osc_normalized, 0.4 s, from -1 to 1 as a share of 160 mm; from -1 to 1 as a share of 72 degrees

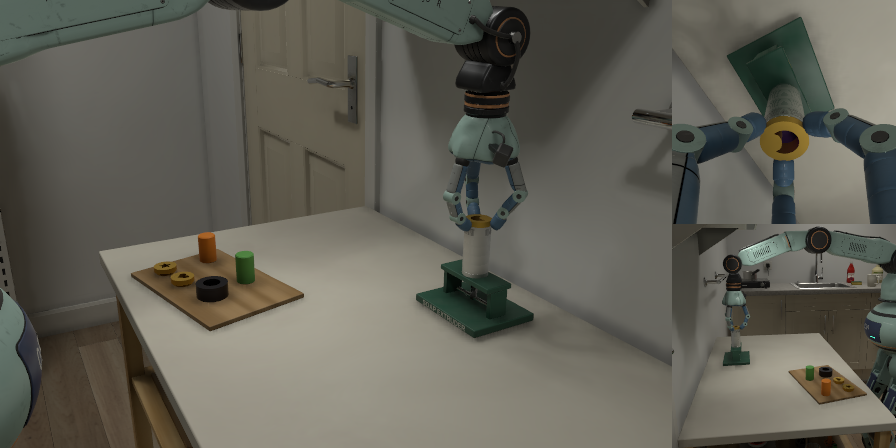R 700 -13 148, 2 2 -100, -53 84 1, 34, tips 0 -24 146, 22 12 146, -22 12 146. Base. Camera 64 -688 454, 48 81 -33, 86 -51 -1

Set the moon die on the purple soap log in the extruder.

[-0.037, 0.009, 0.098, 0.000, 0.000, 0.012, 0.13, 0.000, -0.091, 0.007, 0.079, 0.043, 0.008, -0.074, 0.045, 0.006, 0.000, 0.000, 0.000]
